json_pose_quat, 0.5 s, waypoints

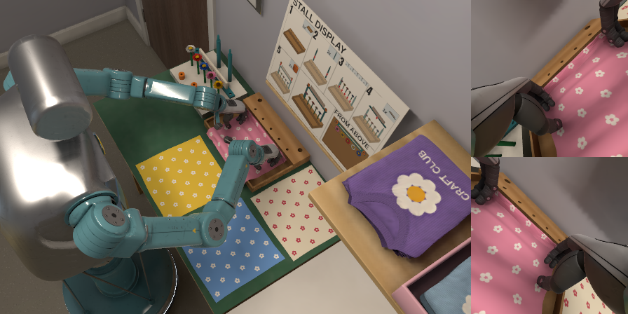R 611 -99 29, 0 0 -100, 100 0 0, 28, tips 15 25 124, 21 68 125, 4 69 125. L 612 99 28, 0 0 -100, -100 0 0, 29, tips 15 -25 124, 21 -69 125, 4 -69 125. Base. Camera 101 -702 1399, 28 43 -86, 85 -52 2
{"right": {"position": [0.611, -0.099, 0.029], "rotation": [0.001, -0.708, -0.706, 0.002], "gripper": 0.028, "thumb": [0.015, 0.025, 0.124], "index": [0.021, 0.068, 0.125], "middle": [0.004, 0.069, 0.125]}, "left": {"position": [0.612, 0.099, 0.028], "rotation": [0.000, 0.707, -0.707, -0.001], "gripper": 0.029, "thumb": [0.015, -0.025, 0.124], "index": [0.021, -0.069, 0.125], "middle": [0.004, -0.069, 0.125]}, "base": [0.000, 0.000, 0.000]}

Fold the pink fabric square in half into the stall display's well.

{"right": {"position": [0.612, -0.099, 0.023], "gripper": 0.016, "thumb": [0.016, 0.036, 0.122], "index": [0.021, 0.061, 0.123], "middle": [0.004, 0.065, 0.124]}, "left": {"position": [0.611, 0.100, 0.023], "rotation": [0.000, 0.710, -0.704, 0.000], "thumb": [0.015, -0.024, 0.124], "index": [0.022, -0.068, 0.125]}, "base": [0.000, 0.001, 0.000]}
